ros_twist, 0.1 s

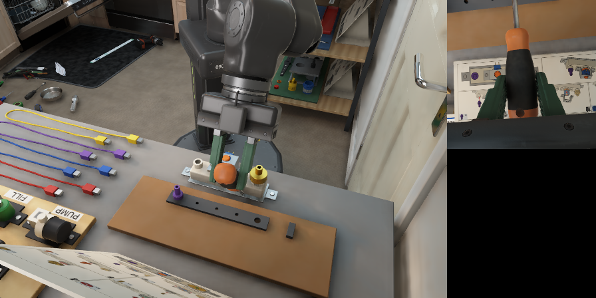R 728 -246 152, 37 -31 -87, 64 77 0, 33. Camera 1055 -367 527, -70 24 -67, 33 94 0

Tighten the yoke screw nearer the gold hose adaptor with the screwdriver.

twist: {linear: {x: -0.017, y: 0.012, z: -0.006}, angular: {x: 0.00, y: 0.00, z: 0.00}}
gripper: {position: 0.030}
